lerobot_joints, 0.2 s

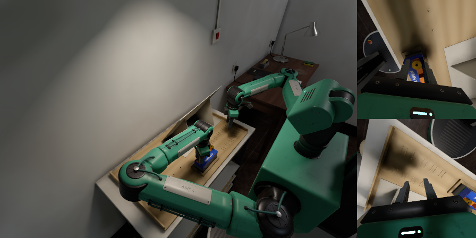R joints 101 66 -98 133 -85 88 29, 419 -275 126, 1 1 -100, -61 80 0, 37. L joints 100 26 -99 123 94 -82 153, 424 43 103, 1 0 -100, 84 -54 0, 34. Torso joints 529. Camera 137 567 882, 47 -59 -65, -79 -62 -1
{"right_j1.pos": 101.4, "right_j2.pos": 66.0, "right_j3.pos": -97.8, "right_j4.pos": 132.8, "right_j5.pos": -85.1, "right_j6.pos": 88.0, "right_j7.pos": 29.2, "right_grip.pos": 34, "left_j1.pos": 99.5, "left_j2.pos": 26.3, "left_j3.pos": -99.0, "left_j4.pos": 122.6, "left_j5.pos": 94.2, "left_j6.pos": -81.7, "left_j7.pos": 152.9, "left_grip.pos": 31, "t1.pos": 528.6}

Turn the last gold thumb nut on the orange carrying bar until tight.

{"right_j1.pos": 101.4, "right_j2.pos": 66.0, "right_j3.pos": -97.8, "right_j4.pos": 132.8, "right_j5.pos": -85.1, "right_j6.pos": 88.1, "right_j7.pos": 29.2, "right_grip.pos": 34, "left_j1.pos": 99.2, "left_j2.pos": 26.4, "left_j3.pos": -98.6, "left_j4.pos": 122.6, "left_j5.pos": 94.1, "left_j6.pos": -82.1, "left_j7.pos": 143.6, "left_grip.pos": 16, "t1.pos": 528.6}
